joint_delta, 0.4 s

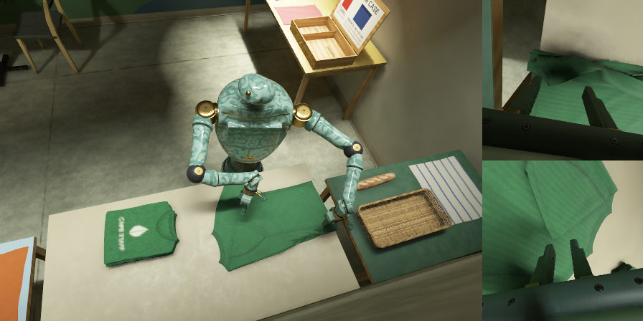R joints 86 12 -108 107 82 -114 -106, 462 -47 901, 53 -21 -82, 75 -34 57, 24. L joints 84 59 -96 78 -116 81 9, 521 424 878, 6 -3 -100, 22 -97 4, 63. Torso joints 342. Base. Camera 972 -185 2293, -51 9 -86, 4 100 8

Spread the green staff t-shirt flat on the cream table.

L503471485477487527501503 B500500500
